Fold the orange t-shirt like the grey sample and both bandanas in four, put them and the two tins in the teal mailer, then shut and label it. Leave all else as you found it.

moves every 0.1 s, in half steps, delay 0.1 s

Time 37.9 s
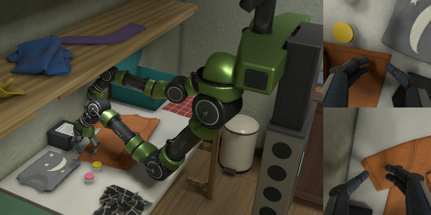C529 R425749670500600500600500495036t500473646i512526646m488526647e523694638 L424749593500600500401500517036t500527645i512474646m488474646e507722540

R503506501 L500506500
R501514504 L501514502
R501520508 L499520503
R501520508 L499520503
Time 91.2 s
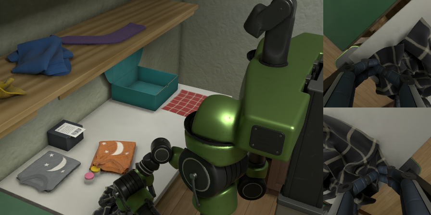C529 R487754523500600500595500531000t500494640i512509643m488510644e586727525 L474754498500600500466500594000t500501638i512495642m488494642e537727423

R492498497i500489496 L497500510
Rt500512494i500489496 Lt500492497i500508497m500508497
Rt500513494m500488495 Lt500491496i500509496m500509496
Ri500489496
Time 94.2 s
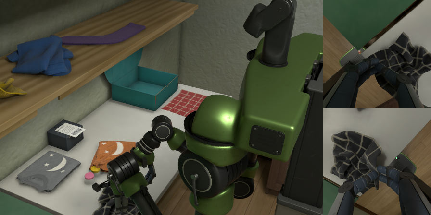C529 R487735528500600500595500531000t500493642i512508645m488509645e576727526 L471734495500600500466500594000t500503645i512496647m488495647e530727431

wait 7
L504504500t500500499
L505508502t500502500i500500499m500500499
L508512503t500509501i500493500m500493500
L506512504t500506501i500495500m500496500
L508512503t500512501i500489501m500489501
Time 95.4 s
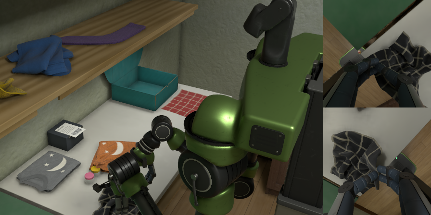C529 R487735528500600500595500531000t500493642i512508645m488509645e576727526 L471736495500600500466500594000t500506645i512494646m488494646e530727430

L508512503t500504500i500496500m500496500
L509514505t500510500i500490500m500490500
L507514506t500503500i500497500m500497500
L507512506t500508500i500491500m500491500
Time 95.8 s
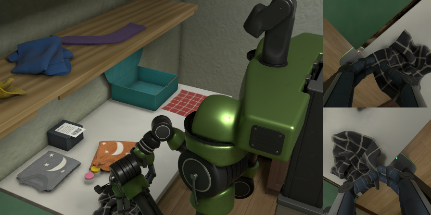C529 R487735528500600500595500531000t500493642i512508645m488509645e576727526 L472738496500600500466500594011t500515646i512487647m488486647e531727429

L506512504t500503500i500496500m500496500
L508512503t500508500i500492500m500492500
L508512503t500503500i500497500m500497500
L508512503t500507500i500493500m500493500
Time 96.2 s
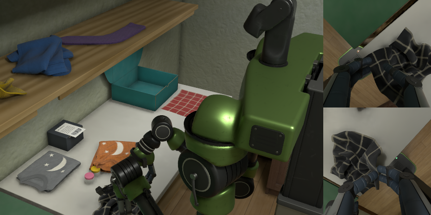C529 R487735528500600500595500531000t500493642i512508645m488509645e576727526 L473740497500600500466500594027t500523646i512478647m488478647e532727428

L506512504t500505500
L506508504
hold
Li500499500
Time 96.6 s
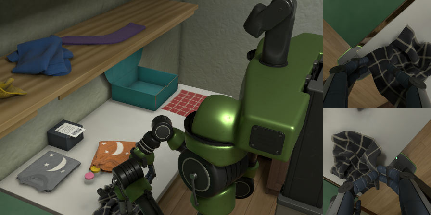C529 R487735528500600500595500531000t500493642i512508645m488509645e576727526 L474742498500600500466500594040t500529646i512472647m488472647e533727427

L502500499
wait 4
L501498497
hold
hold
hold
L503514501
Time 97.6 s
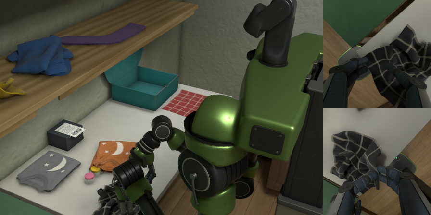C529 R487735528500600500595500531000t500493642i512508645m488509645e576727526 L474742498500600500466500594041t500530646i512471647m488471647e533727427

L505526502
L505538502
L506540504
L507542502
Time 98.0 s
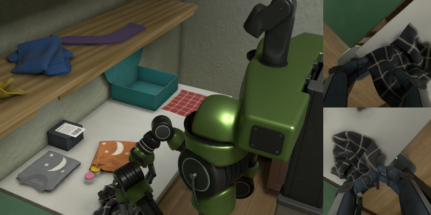C529 R487735528500600500595500531000t500493642i512508645m488509645e576727526 L474746498500600500466500594041t500530646i512471647m488471647e534727426

L508538503
L505530502
L504520500
L502512499
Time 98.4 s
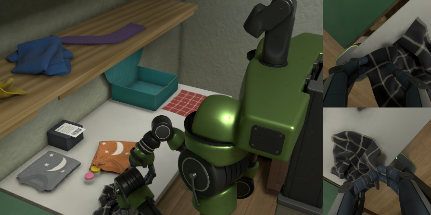C529 R487735528500600500595500531000t500493642i512508645m488509645e575727526 L475752499500600500466500594041t500530646i512471647m488471647e536727424

L502508499
hold
L502504499
hold
Lt500501500
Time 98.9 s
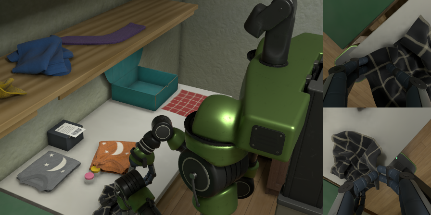C529 R488735528500600500595500531000t500493642i512508645m488509645e575727526 L475754499500600500466500594041t500530646i512471647m488471647e537727423

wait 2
Lt500497499i500502500m500502500
Lt500491498i500507499m500507499
Lt500485496i500511498m500511498
Lt500486496i500512497m500511497
Lt500486496i500512497m500512497
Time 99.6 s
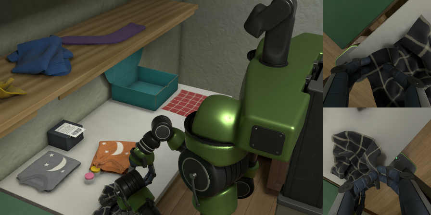C529 R487735528500600500595500531000t500493642i512508645m488509645e575727526 L475754499500600500466500594023t500519643i512479645m488479645e537727423

Lt500494499i500507499m500507499
Lt500500501i500502501m500502501
Lt500503503
Lt500505503i500497502m500497502
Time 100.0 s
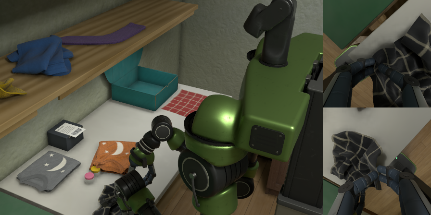C529 R487735528500600500595500531000t500493642i512508645m488509645e575727526 L475754499500600500466500594008t500512642i512486644m488486644e537727423

Lt500507503i500495502m500495502
Lt500509502i500493502m500493502
Lt500508502i500493502
Lt500507501i500494501m500494501
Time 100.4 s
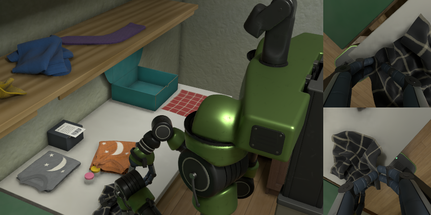C529 R487735528500600500595500531000t500493642i512508645m488509645e575727526 L475754499500600500466500594018t500518644i512483646m488483645e537727423

Lt500502501i500498501m500498501
Lt500496499i500503500m500503500
Lt500489497i500508498m500508498
Lt500484494i500512496m500512496
Lt500484493i500513495m500513495
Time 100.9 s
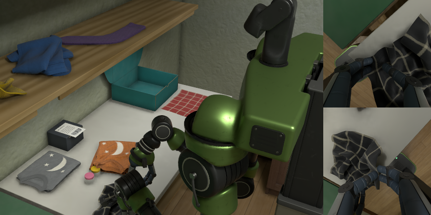C529 R487735528500600500595500531000t500493642i512508645m488509645e575727526 L475754499500600500466500594018t500518644i512483646m488482646e537727423

Lt500488495i500510497m500510497
Lt500492497i500508498m500508498
Lt500495499
Lt500493498i500506499m500508498
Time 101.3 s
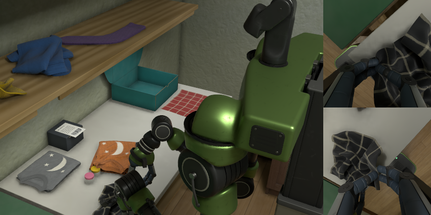C529 R487735528500600500595500531000t500493642i512508645m488509645e575727526 L475754499500600500466500594000t500504639i512495642m488492643e537727423

Lt500491496i500507498m500510497
Lt500490495i500508497m500511496
Lt500489495m500512496
Li500508497
Lt500488495m500512495
Lt500487494m500513495
Li500509496m500513494
Lt500487493m500514494
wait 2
L501490497
L501480497
L499472496
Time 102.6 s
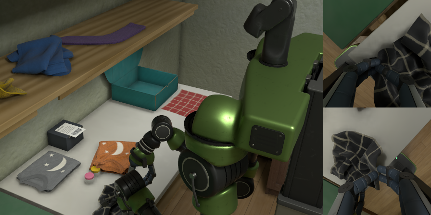C529 R487735528500600500595500531000t500493642i512508645m488509645e575727526 L475754499500600500466500594000t500504641i512498643m488493645e537727423

L499470496
L500470496
L500470496
L500468496
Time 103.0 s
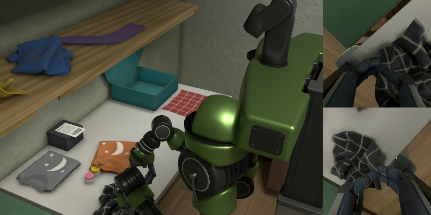C529 R487735528500600500595500531000t500493642i512508645m488509645e575727526 L475749498500600500466500594000t500504641i512498643m488493645e536727424

L499470496
L499478498
hold
hold
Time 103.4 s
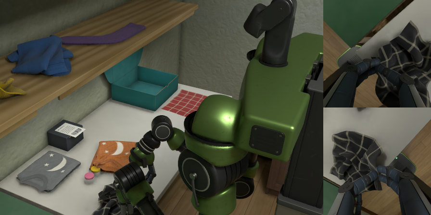C529 R487735528500600500595500531000t500493642i512508645m488509645e575727526 L475745498500600500466500594000t500504641i512498643m488493645e535727426

hold
hold
hold
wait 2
R501494504 L499488496
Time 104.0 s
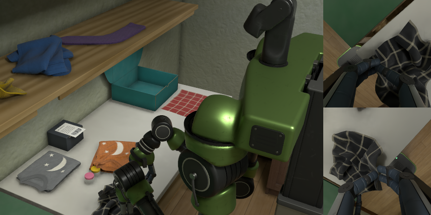C529 R487735528500600500595500531000t500493642i512508645m488509645e575727526 L475744498500600500466500594000t500504641i512498643m488493645e534727426

R502492506 L494478496
R504488509 L491470493
R504488509 L489468494
R502486510 L489468494
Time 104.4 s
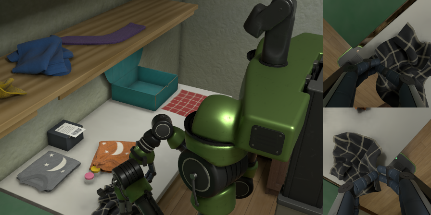C529 R488733529500600500595500531000t500493642i512508645m488509645e575727526 L473741497500600500466500594000t500504641i512498643m488493645e533727427

R502486510 L489468494
R502486510 L491468493
R504488509 L491468493
R502488510 L491468495
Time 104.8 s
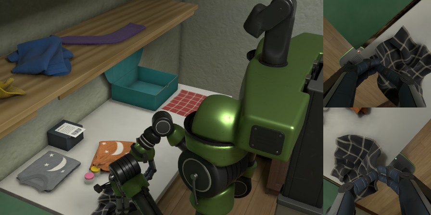C529 R488731531500600500595500531000t500493642i512508645m488509645e574727527 L471736496500600500466500594000t500504641i512498643m488493645e531727430

R502486510 L489468494
R502486510 L489466494
R504488509 L489468494
R503492507 L494478496
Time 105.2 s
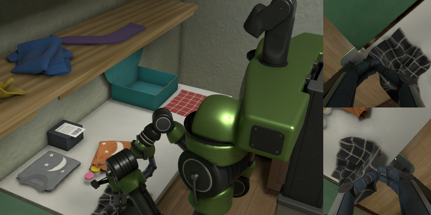C529 R488729533500600500595500531000t500493642i512508645m488509645e572727527 L469731495500600500466500594000t500504641i512498643m488493645e527727432

hold
hold
R502498499
L502498499
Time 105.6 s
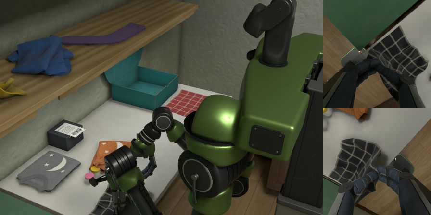C529 R488729534500600500595500531000t500493642i512508645m488509645e571727527 L469729495500600500466500594000t500504641i512498643m488493645e526727434

hold
R502496499 L502496499
R502488499e500490500 L502488499e498490501
R502476499e500478500 L502476499e498478501
R502462499e500462500 L502462499e500462500
R502450499e498452501 L502450499e498452501
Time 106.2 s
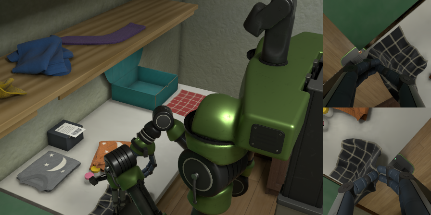C529 R488727534500600500595500531000t500493642i512508645m488509645e571725528 L469727495500600500466500594000t500504641i512498643m488493645e525726434

R502436499e494446500 L502436499e493446505
R502434499e492444501 L502434499e493444505
R502438499e496444501 L502438499e495444504
R502440499e496444501 L502440499e497444503
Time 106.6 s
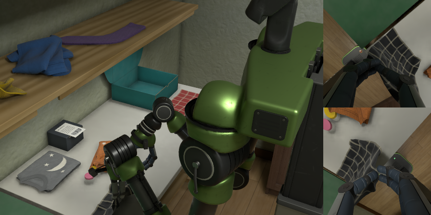C529 R488718534500600500595500531000t500493642i512508645m488509645e570717528 L469718495500600500466500594000t500504641i512498643m488493645e525717435

R502444499e500444500 L502444499e498444501
R501444497e500444500 L502444499e498444501
R501446497e500444500 L501446497e500444500
R502444499e500444500 L501444497e498444501
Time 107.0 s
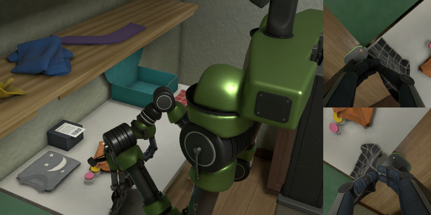C529 R488708534500600500595500531000t500493642i512508645m488509645e570708528 L469708495500600500466500594000t500504641i512498643m488493645e524708435

R502444499e500444500 L502444499e498444501
R502444499e500444500 L502444499e498444501
R502444499e500444500 L502444499e498444501
R502444499e500444500 L502444499e498444501
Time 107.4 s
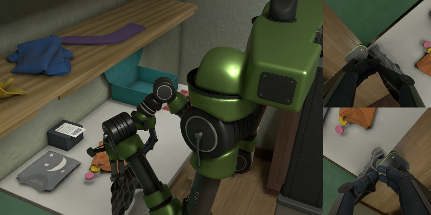C529 R488699534500600500595500531000t500493642i512508645m488509645e570699528 L469699495500600500466500594000t500504641i512498643m488493645e525699435

R502444499e500444500 L502444499e498444501
R502444499e500444500 L502444499e498444501
R502446499e502446499 L502446499e500444500
R502454499e506446500 L502454499e505446496
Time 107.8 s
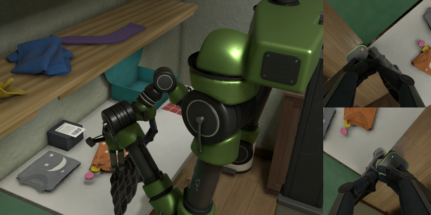C529 R488690534500600500595500531000t500493642i512508645m488509645e570689528 L469690495500600500466500594000t500504641i512498643m488493645e525690435

R502466499e508456499 L502466499e507456495
hold
hold
hold
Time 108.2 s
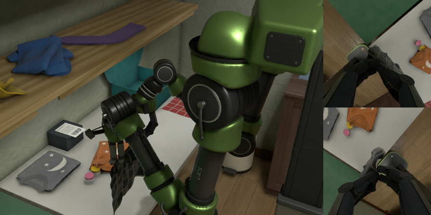C529 R488684534500600500595500531000t500493642i512508645m488509645e571682527 L469684495500600500466500594000t500504641i512498643m488493645e525682434

hold
hold
hold
hold
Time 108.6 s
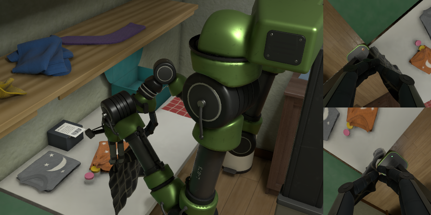C529 R488684534500600500595500531000t500493642i512508645m488509645e571682527 L468684495500600500466500594000t500504641i512498643m488493645e525682434

hold
hold
hold
hold
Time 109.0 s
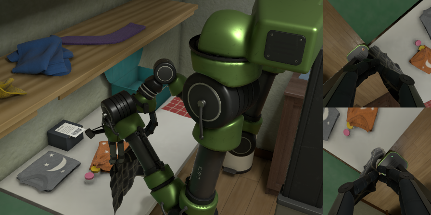C529 R488684534500600500595500531000t500493642i512508645m488509645e571682527 L469684495500600500466500594000t500504641i512498643m488493645e525682434

hold
hold
B500499500
B500495500
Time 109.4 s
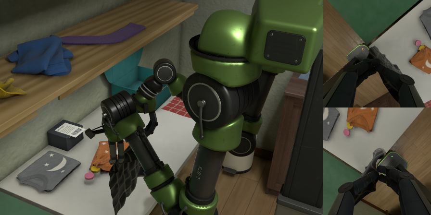C529 R488684534500600500595500531000t500493642i512508645m488509645e571682527 L469684495500600500466500594000t500504641i512498643m488493645e525682434

B500488500
B500480500
B501472500
B501465500
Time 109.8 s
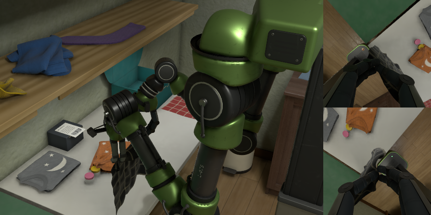C529 R489684536500600501595500531000t500493642i512508645m488509645e574682532 L470684497500600500466500594000t500504641i512498643m488493645e528682438

B501458501
B501452501
B501447501
B501443500
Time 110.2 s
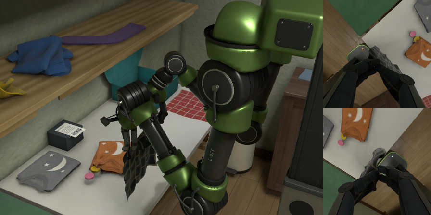C529 R496684551500600500595500531000t500493642i512508645m488509645e581682548 L477684512500600500466500594000t500504641i512498643m488493645e535682454

B501439500
B501435500
B501433501
B501431501
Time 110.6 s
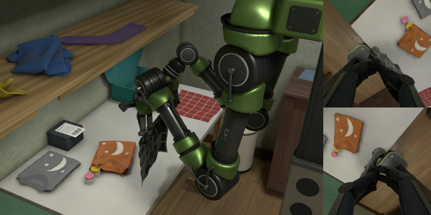C529 R509684577500600500595500531000t500493642i512508645m488509645e593682571 L490684538500600500466500594000t500504641i512498643m488493645e547682478

B501431501
B501431500
B501432500
B501434501
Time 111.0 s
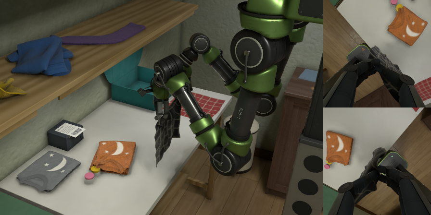C529 R523684604500600500595500531000t500493642i512508645m488509645e606682598 L504684565500600500466500594000t500504641i512498643m488493645e561682505

B501437501
B501441500
B501446500
B501451501
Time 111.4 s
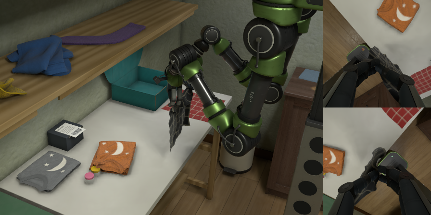C529 R535684629500600500595500531000t500493642i512508645m488509645e618682623 L516684590500600500466500594000t500504641i512498643m488493645e573682529

B501456501
B501462500
B500470500
B500477500
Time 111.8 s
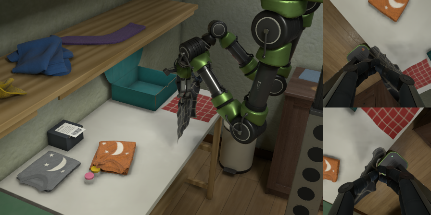C529 R543684647500600500595500531000t500493642i512508645m488509645e627682641 L524684608500600500466500594000t500504641i512498643m488493645e582682547

B500485500
B500492500
hold
hold
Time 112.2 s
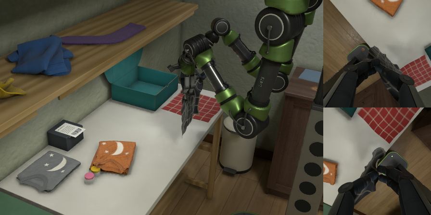C529 R547684653500600500595500531000t500493642i512508645m488509645e630682647 L528684614500600500466500594000t500504641i512498643m488493645e585682553

hold
hold
hold
hold
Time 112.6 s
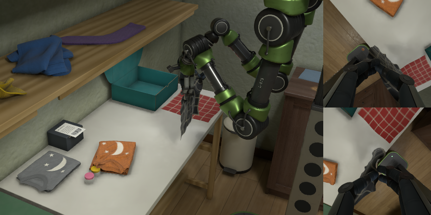C529 R546684652500600500595500531000t500493642i512508645m488509645e630682647 L527684613500600500466500594000t500504641i512498643m488493645e585682553

hold
hold
hold
hold
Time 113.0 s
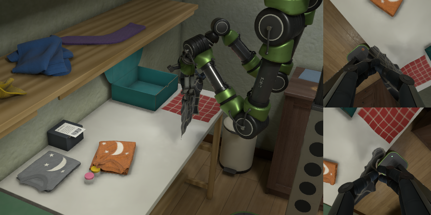C529 R547684653500600500595500531000t500493642i512508645m488509645e630682647 L528684614500600500466500594000t500504641i512498643m488493645e585682553

hold
R503518501 L500518500
R501536504 L498536501
R498550507500502500500 L494550502
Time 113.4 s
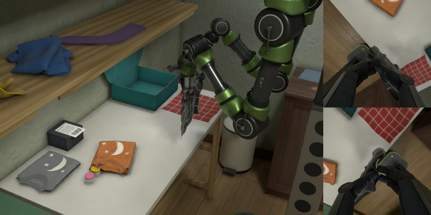C529 R546684653500600500595500531000t500493642i512508645m488509645e630682647 L528684614500600500466500594000t500504641i512498643m488493645e585682553

R495554509 L491552506
R487550511 L486550508
R482548514500502500500 L480548510
R474544517 L473544513500498500500
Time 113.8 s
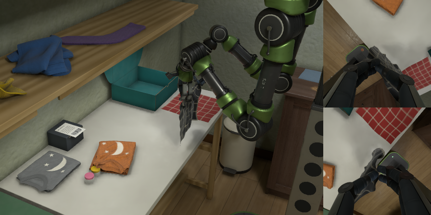C529 R545693654500600500595500531000t500493642i512508645m488509645e635682647 L526693615500600500466500594000t500504641i512498643m488493645e588682551

R469542519500504500500 L467542515
R467540520 L464540518500496500500
R464540518501504502500 L464540518
R464538518 L464538518t500486493
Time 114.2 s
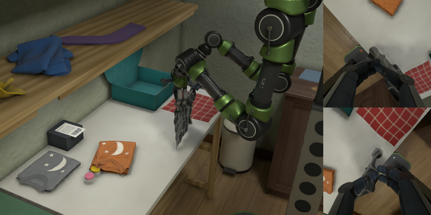C529 R540700657500600500596500529000t500493642i512508645m488509645e633682647 L521700617500600500465500594000t500504641i512498643m488493645e587682552

R464538518501504502500 L464538518501498502500
R464536518 L464538518501496502500
R464538518 L464538517i500510495m500515493
R462538519500502500500 L462536517501496502500
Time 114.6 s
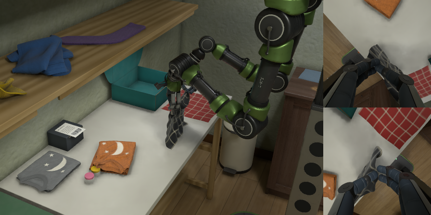C529 R535706660500600500596500527000t500493642i512508645m488509645e630682648 L515706620500600500464501593000t500503642i512498643m488492645e584682554

R462538519500504500500 L462538519
R464538518 L464538518500496500500
R465538520501504502500 L464538518
R465538520 L462538519
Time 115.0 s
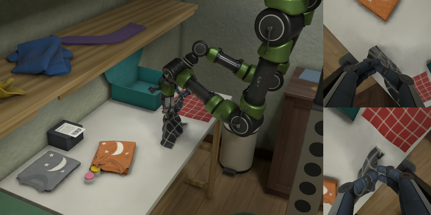C529 R528713663500600500597500526000t500493642i512508645m488509645e625681649 L509713623500600500462500592000t500503642i512498643m488492645e580681556

R463538521501504502500 L462538519501498502500
R461538520 L461538520501496502500
R459540521500504500500 L461540520
R459540521500504500500 L459540521500496500500
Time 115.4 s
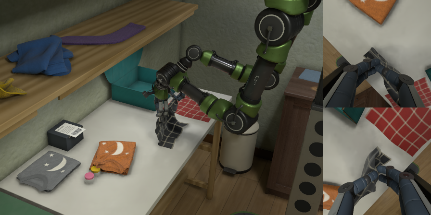C529 R522719666500600500597500524000t500493642i512508645m488509645e621680651 L502719626500600499460501592000t500503642i512498643m488492645e576680559

R459540523 L459540521500496500500
R458540523501504502500 L457540521
R458540523501504502500 L457540521501496502500
R457540521501504502500 L457540521501496502500
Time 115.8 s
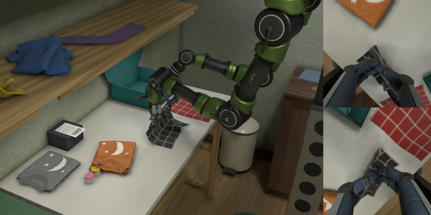C529 R514727670500600500598500522000t500493642i512508645m488509645e614678652 L494727630500600499458501591000t500503642i512498643m488492645e570678563

R457540521501504502500 L457540521501494502500
R459542521500504500500 L457540521
R458540523500504500500 L459540521500496500500
R458540523500504500500 L457540521500496500500
